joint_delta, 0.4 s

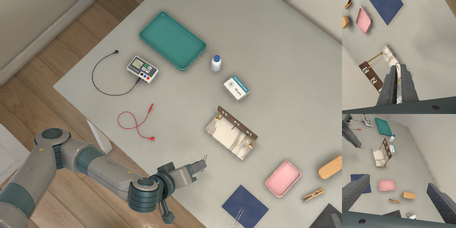R joints 15 54 24 141 -97 88 -20, 494 -339 319, 68 47 -56, 72 -56 41, 128. L joints 46 19 -69 131 12 -99 -51, 552 -27 102, 68 -26 -69, -47 56 -68, 9. Torso joints 705. Camera 219 -140 1546, 28 17 -94, 51 -86 -1

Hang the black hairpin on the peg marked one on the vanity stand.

L431437667444502446731501
